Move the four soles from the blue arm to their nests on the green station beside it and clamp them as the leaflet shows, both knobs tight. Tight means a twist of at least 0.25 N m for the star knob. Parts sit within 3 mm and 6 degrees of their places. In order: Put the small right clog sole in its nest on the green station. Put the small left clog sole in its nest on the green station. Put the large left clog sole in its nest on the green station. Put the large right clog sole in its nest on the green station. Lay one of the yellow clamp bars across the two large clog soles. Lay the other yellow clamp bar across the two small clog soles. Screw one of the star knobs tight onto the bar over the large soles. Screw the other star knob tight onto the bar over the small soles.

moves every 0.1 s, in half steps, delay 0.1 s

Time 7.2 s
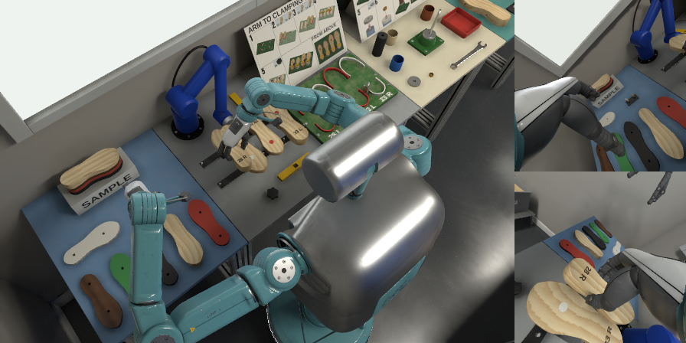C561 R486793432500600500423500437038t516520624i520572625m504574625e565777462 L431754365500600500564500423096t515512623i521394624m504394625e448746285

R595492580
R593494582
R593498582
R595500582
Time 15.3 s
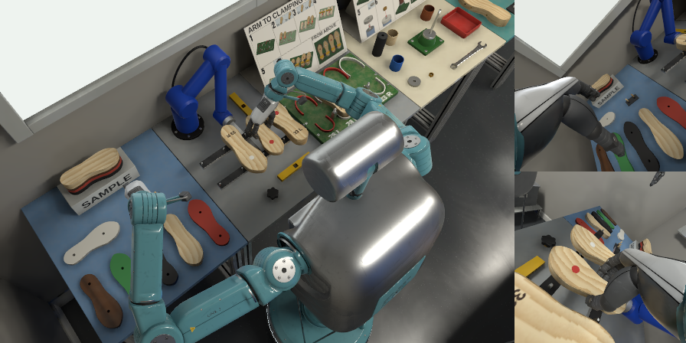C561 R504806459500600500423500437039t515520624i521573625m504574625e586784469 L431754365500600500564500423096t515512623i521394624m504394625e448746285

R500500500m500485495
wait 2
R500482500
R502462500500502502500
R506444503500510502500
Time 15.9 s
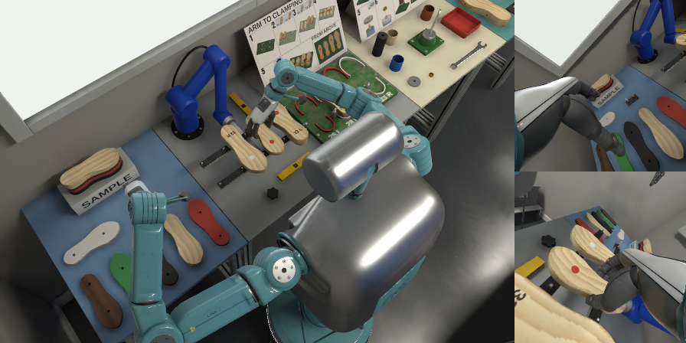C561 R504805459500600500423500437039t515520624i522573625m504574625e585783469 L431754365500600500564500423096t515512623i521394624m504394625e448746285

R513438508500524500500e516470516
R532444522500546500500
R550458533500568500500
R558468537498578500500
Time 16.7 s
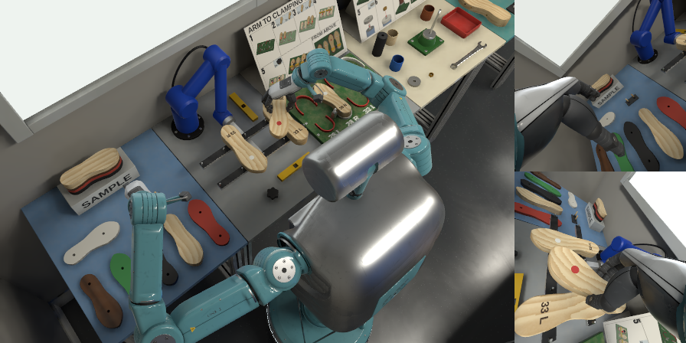C561 R519787469499600500400499509039t515520624i522573625m504574625e605776474 L431754365500600500564500423096t515512623i521394624m504394625e448746285

R550500533500584498500
R550500533500584498500
R550500533498584500500e510486503
R548500532498584500500t505540485e511460509
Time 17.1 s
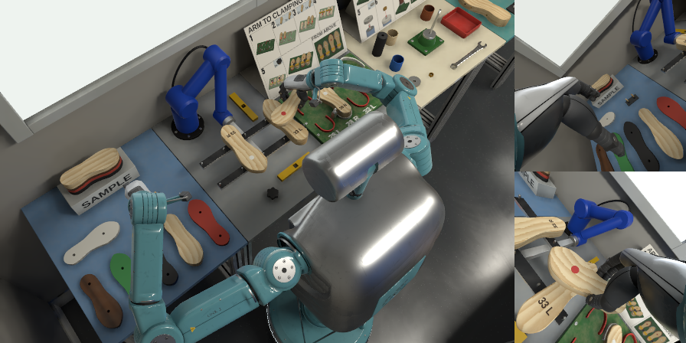C561 R531787476499600500424499565039t515520624i522573625m504574625e612775474 L431754365500600500564500423096t515512623i521394624m504394625e448746285

R548502532500584500500e510440513
R545510530500584500500e504442513
R541522527498584500500e495448509
R533538524498582500500e485442506
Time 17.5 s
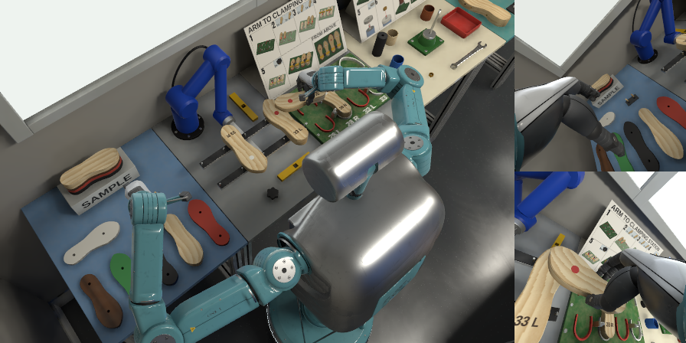C561 R541788482499600500475499597039t516520624i522573625m504573625e614765476 L431754365500600500564500423096t515512623i521394624m504394625e448746285

R532550520500582498500e479438505
R532556520500584500500e477446505
R533560522500582500500e475466503
R532560522500572500500e478488501
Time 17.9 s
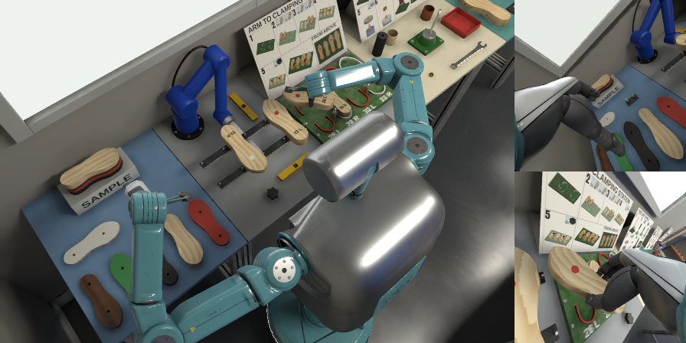C561 R548798487499600500535500594039t516520624i522573625m504573625e611753478 L431754365500600500564500423096t515512623i521394624m504394625e448746285

R528554520500562500500e482498500
R521548513500546500500e486500500
R513540508500530500500e488496500
R506528503500514500500e492494501
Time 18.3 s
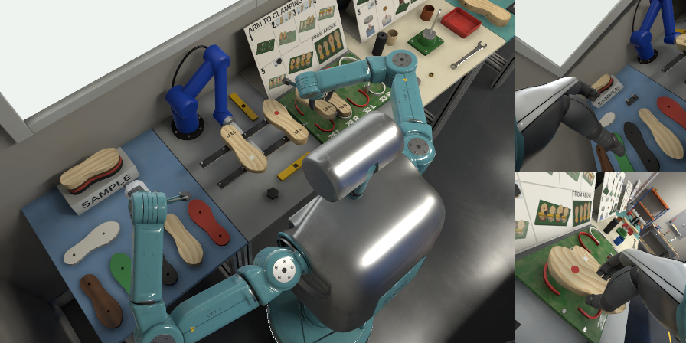C561 R554810491499600500573500568039t516520624i522573625m504573625e607752478 L431754365500600500564500423096t515512623i521394624m504394625e448745285

R502512502e498492500
R502504500
hold
hold
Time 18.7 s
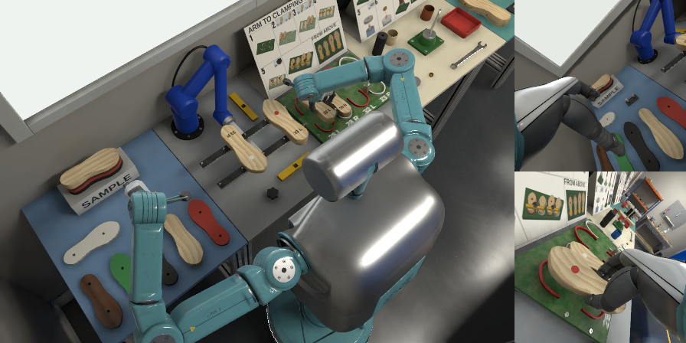C561 R555814492499600500577500563039t516520624i522573625m504573625e606751478 L431754365500600500564500423096t515512623i521394624m504394625e448746285

hold
hold
R500508500t506540484i498472491
R500518500e496496500
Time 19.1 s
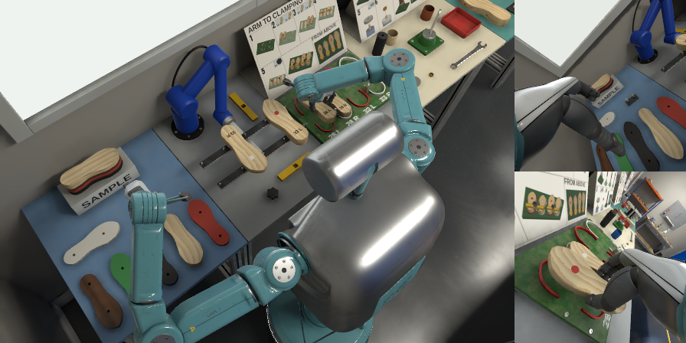C561 R555814492499600500577500563039t516520624i522573625m504573625e606751478 L431754365500600500564500423096t515512623i521394624m504394625e448746285

R500528500e492492499
R500530500500498500500e494502501
R500530500t502539485e496510501
R500528500e496512500
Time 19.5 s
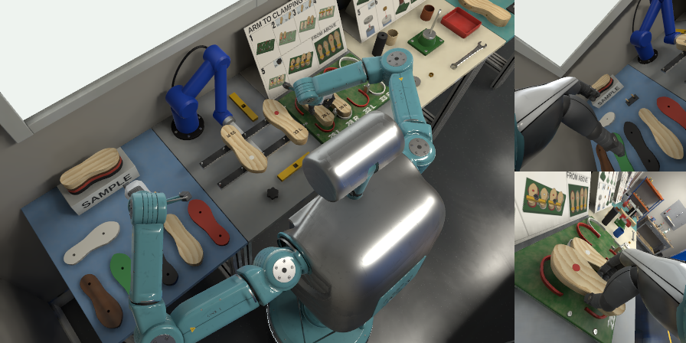C561 R555819492499600500577500564038t519520624i520574625m504572625e605751478 L431754365500600500564500423096t515512623i521394624m504394625e448746285

R500522500e496508500
R500518500
R500514500
R500516500
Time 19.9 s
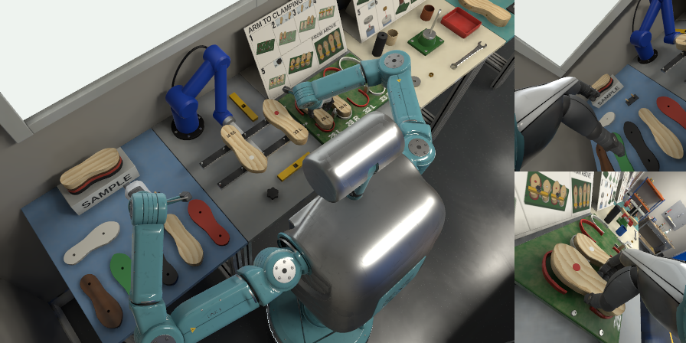C561 R555823492499600501577500564038t519520624i520574625m504572625e604752478 L431754364500600500564500423096t515512623i521394624m504394625e448746285

Rt501540485m501487496
hold
R500516500
hold
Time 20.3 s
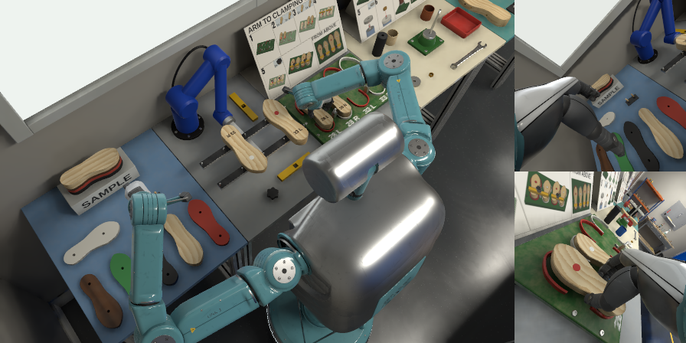C561 R555823492500600501577499564038t518520624i520574625m504572624e604753478 L431754364500600500564500423096t515512623i521394624m504394625e448746285

Rt500540485
R502512500
R502508500496498501500
R502504500496494501500
R502500500496490503500
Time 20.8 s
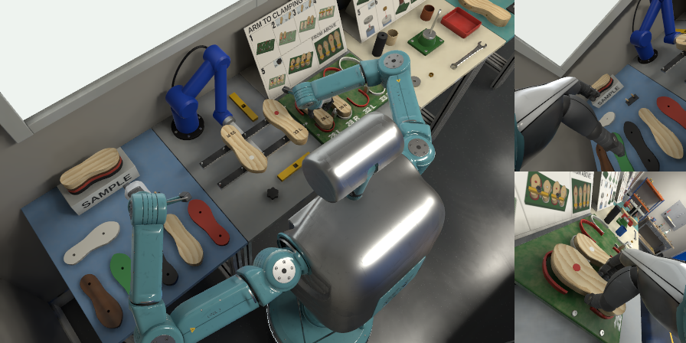C561 R555823492499600501577500564038t518520624i520574625m504572624e604753478 L431754364500600500564500423096t515512623i521394624m504394625e448746285

R502496498496490503500
R502490498498492504500
R502492498498494502500
hold
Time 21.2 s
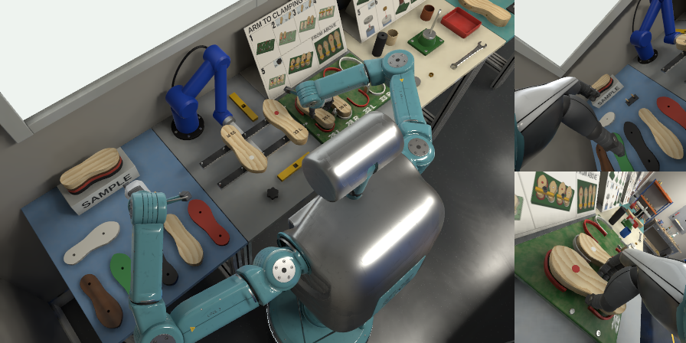C561 R556823492497600498572503569038t516520624i520574625m505573625e607752478 L431754365500600500564500423096t515512623i521394624m504394625e448746285

hold
hold
R500500502502504500500
R498500502502506498500t501539485
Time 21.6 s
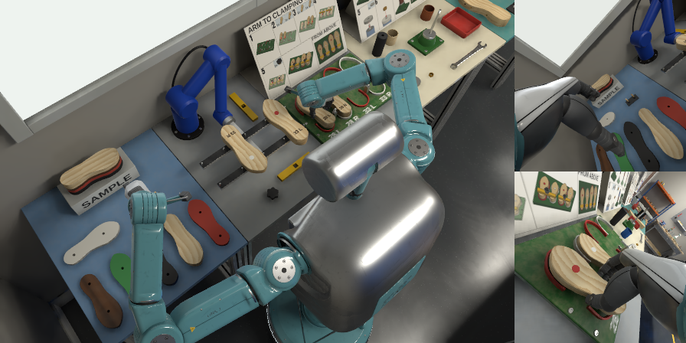C561 R556822492497600498572504570038t516520624i520574625m505573625e608752478 L431754365500600500564500423096t515512623i521394624m504394625e448746285

R498502502502508498500
R498502500502506498500
R500500500502504500500
hold
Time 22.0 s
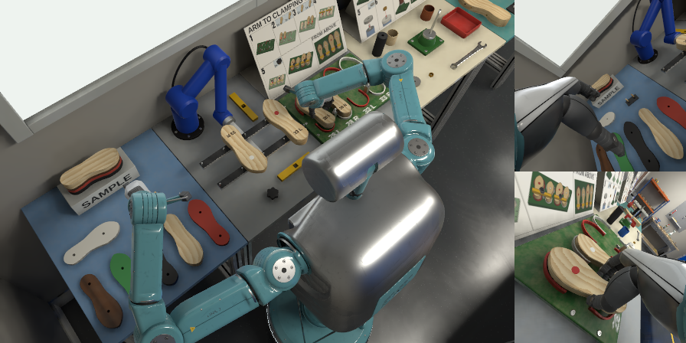C561 R555822492498600500575502566039t514520624i521573625m505573625e606752478 L431754365500600500564500423096t515512623i521394624m504394625e448746285

R500500500
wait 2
R500500500500502498500t504535488i500476493m500487496
R500500500500504498500t504532490i500478494m500488497
R500500500500504500500t504530491i500480495m500489497
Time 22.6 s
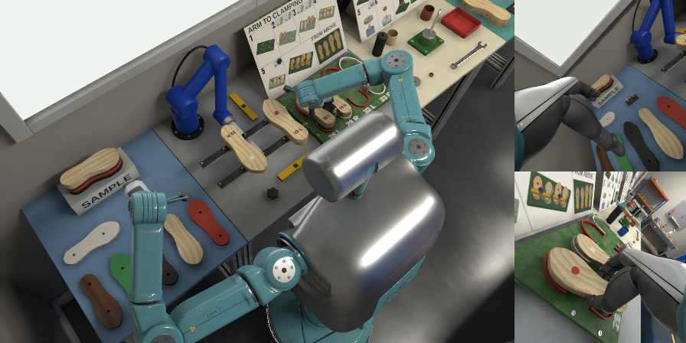C561 R555823492498600500576502565039t513520624i521573625m505574625e605752478 L431754365500600500564500423096t515512623i521394624m504394625e448746285

R498500500500504500500t504528492i499481495
Rt504527493i499482496m499490497
R500498500t503526493
Rt503525493i499483496
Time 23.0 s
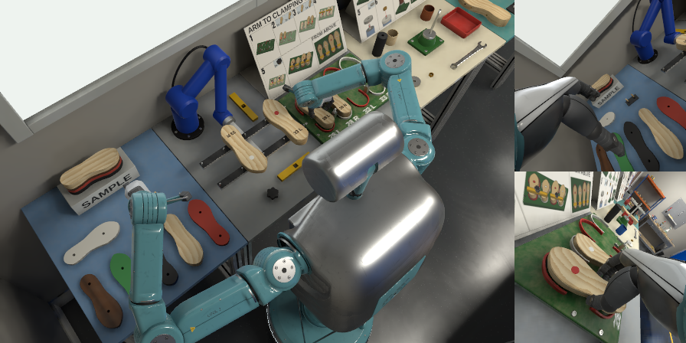C561 R555823492499600500577501563039t514520624i521573625m505574625e604753478 L431754365500600500564500423096t515512623i521394624m504394625e448746285

Rt503525494m500491498
hold
hold
R500502500502500500500t502525494i500484496m500492498
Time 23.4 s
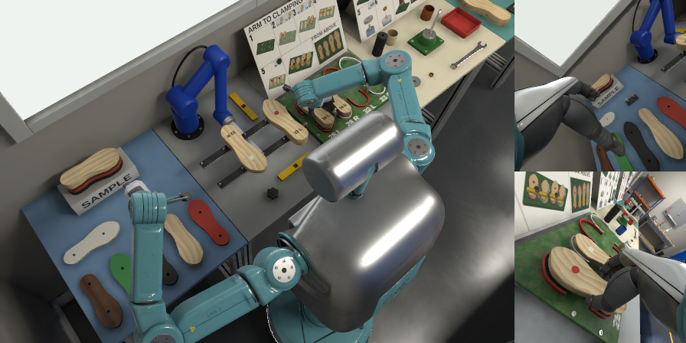C561 R555822492499600500577501563039t515519624i521573625m504573625e605752478 L431754365500600500564500423096t515512623i521394624m504394625e448746285

R500506498506500501500
R500510498
R500512500
R500510500
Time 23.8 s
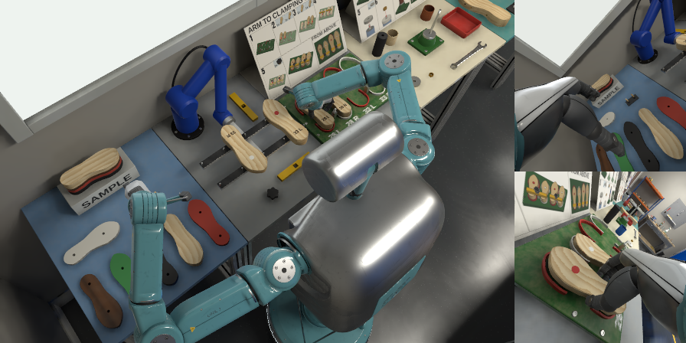C561 R555824492498600502577500563040t515519624i521573625m504573625e604753478 L431754365500600500564500423096t515512623i521394624m504394625e448746285

R500508500
R500506500
hold
hold
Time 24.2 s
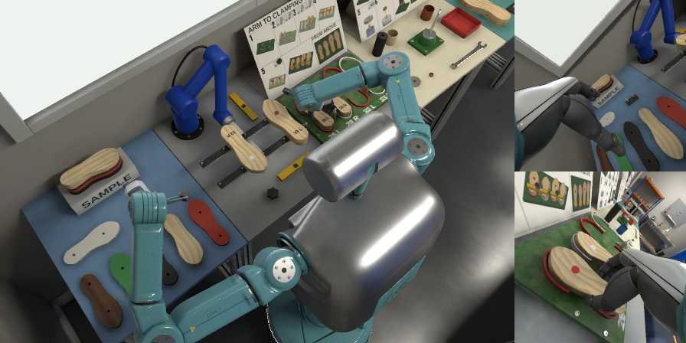C561 R555826492498600502577500563040t515519624i521573625m504573625e604754478 L431754365500600500564500423096t515512623i521394624m504394625e448746285

hold
R500500500t501513498i500492499m500496499
R500502500t499500500i500499500m500499500
Rt500499500i500501500m500501500
Rt500499500i500502500m500502500
R500500500t500499500i500502500m500502500
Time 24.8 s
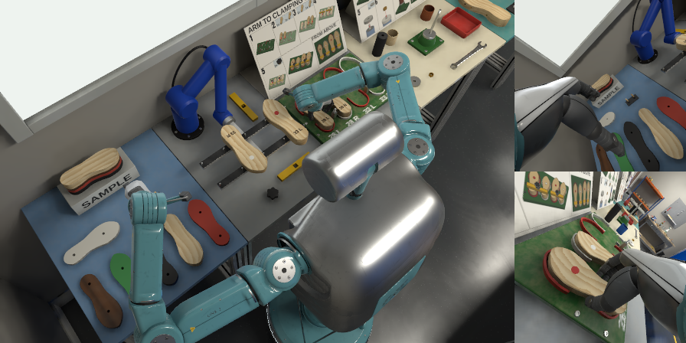C561 R555826492498600503577500563043t515517624i521575626m504574626e604754478 L431754365500600500564500423096t515512623i521394624m504394625e448746285

R500494500t500498500i500503500m500503500
R500474500t500492500i500508500m500508500
R498456498500494500500t500488500i500512500m500512500
R493446493500472500500t500487500i500514500m500514500e518466500
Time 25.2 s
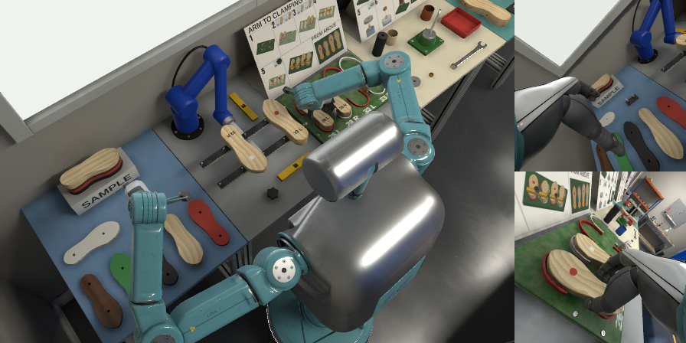C561 R555822492498600503577500564054t515512624i521581626m504580626e604753478 L431754365500600500564500423096t515512623i521394624m504394625e448746285

R489448489500448500500e529462498
R484454484500430500500e539466497
R480460479498420500500e541474493
R479466477498416498500e553482495
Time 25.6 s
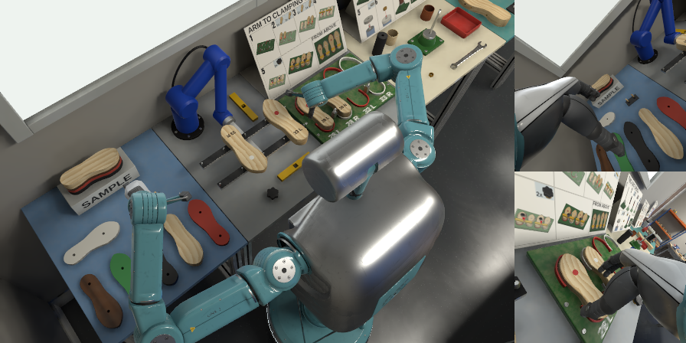C561 R552812489497600502545500589076t515501624i521592626m504592626e610746478 L431754365500600500564500423096t515512623i521394624m504394625e448746285

R478466479500416500500e556484491 Le500500498
R478472479500416500500e560490487
R476470479500416500500
R479480477500414500500
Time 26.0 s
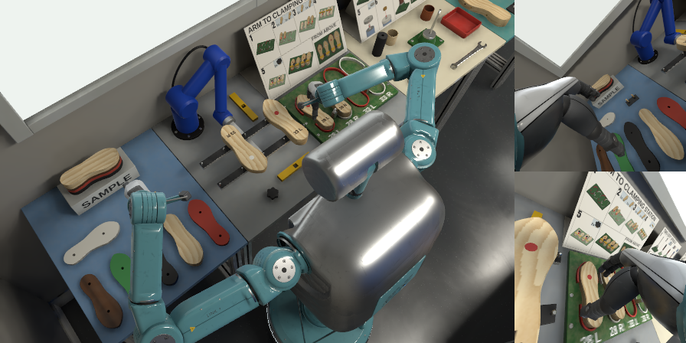C561 R547805485498600500485500599077t515501624i521593626m504592626e621743475 L431754365500600500564500423096t515512623i521394624m504394625e448745285

R477482477500414500500
R476482479500416500500
R477482477500416500500
R477480477498414500500
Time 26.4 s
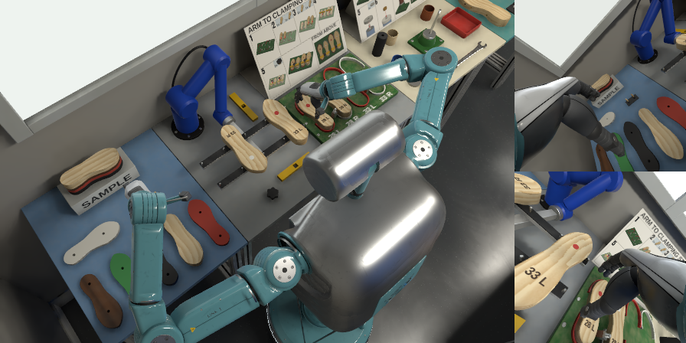C561 R543801480499600500430500571077t515501624i521593626m504592626e632743472 L431754365500600500564500423096t515512623i521394624m504394625e449745284

R475480477498414500500
R473480476500416500500e492490501 Le500502500
R473480476500416500500e479490509
R473482474500416500500e462494513
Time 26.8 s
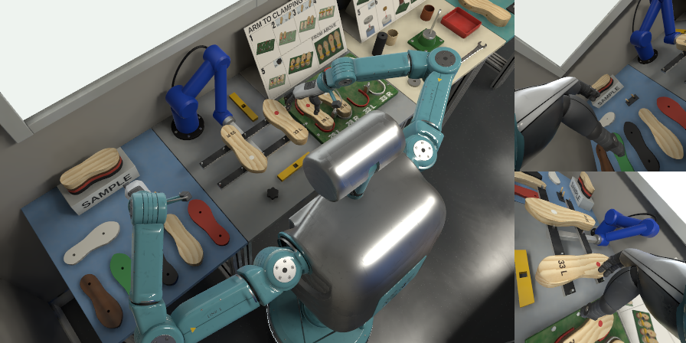C561 R537797474500600500401500517077t515501624i521593626m504592626e634743471 L431754365500600500564500423096t515512623i521394624m504394625e448745285

R469486472500416502500e450498516
R469492470500420502500
R471496470500430500500
R473500472500444500500
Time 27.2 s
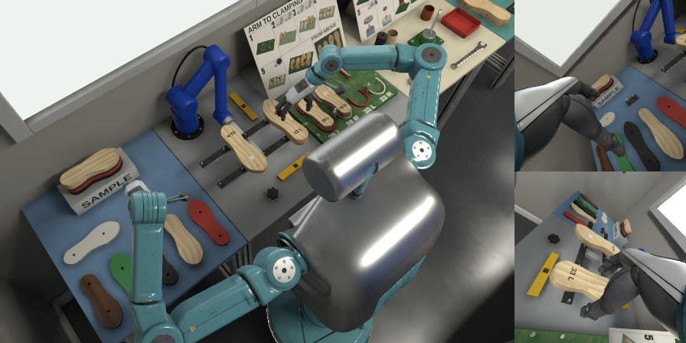C561 R531794469500600500409500459077t515501624i521593626m504592626e624742475 L431754365500600500564500423096t515512623i521394624m504394625e448746285

R478500479500460500500
R488500486500476500500
R495500493500488500500
hold
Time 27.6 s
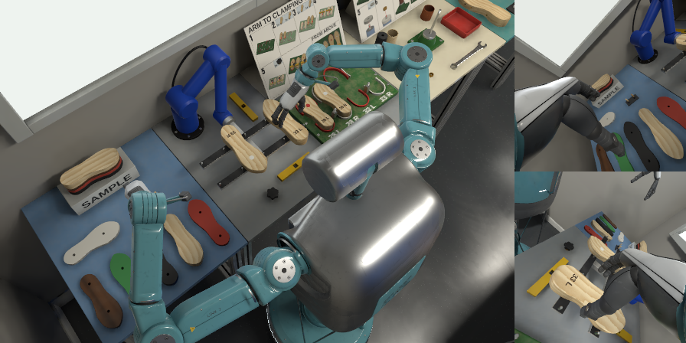C561 R527794465500600500423500437077t515501624i521593626m504592626e615744477 L431754365500600500564500423096t515512623i521394624m504394625e448746285

hold
R500512500t500503500i500498500m500498500
R498524500t500505500i500496500m500495500
R498534500
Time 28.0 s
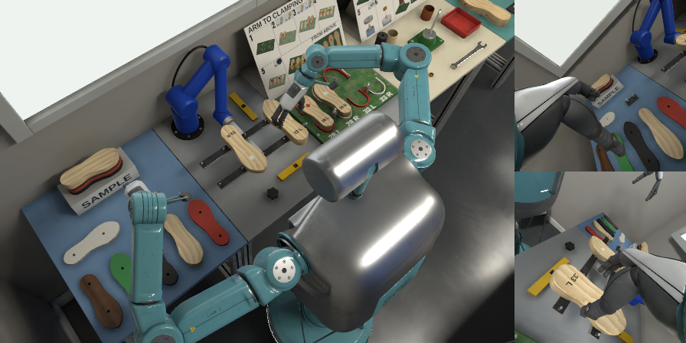C561 R527795465500600500423500436075t515502624i521592626m504591626e614744477 L431754365500600500564500423096t515512623i521394624m504394625e448746285

R500538500500500502500t500505500i500496500m500495500e498512502
R500536500t500504500i500496500m500495500e502506500
R500528500t500504500i500496500m500495500e502508500
R500520500t500504500i500496500m500495500
